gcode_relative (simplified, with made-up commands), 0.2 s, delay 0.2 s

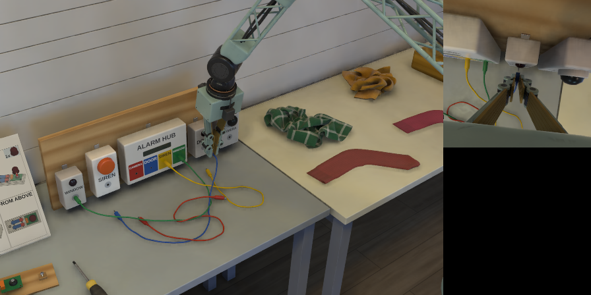R 360 -840 80, 0 -20 -98, -100 1 0, 10. Camera 1257 413 1127, -50 -66 -56, -80 59 1

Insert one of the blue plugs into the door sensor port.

G91 G1 X0.5 Y-10.5 Z-0.3 A0.0 B0.0 C0.0 S0.0
